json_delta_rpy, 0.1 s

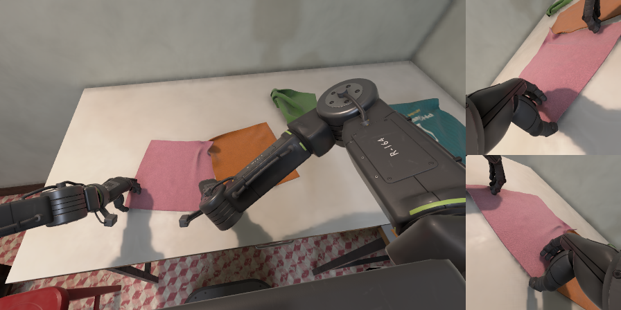R 381 26 820, -1 8 -100, 99 13 0, 44, tips 13 11 105, 17 67 105, 3 68 105, -11 69 102, -23 70 92. L 421 242 819, 0 0 -100, -90 43 0, 44, tips 13 -11 105, 18 -67 106, 3 -68 105, -11 -69 102, -23 -69 92. Base. Head -9 54. Camera 126 -9 1398, 57 -9 -81, -15 -99 0

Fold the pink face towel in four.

{"right": {"position": {"x": 0.6, "y": -0.1, "z": -0.7}, "grip": 0.55}, "left": {"position": {"x": -0.3, "y": -0.1, "z": -0.8}, "grip": 0.54}}
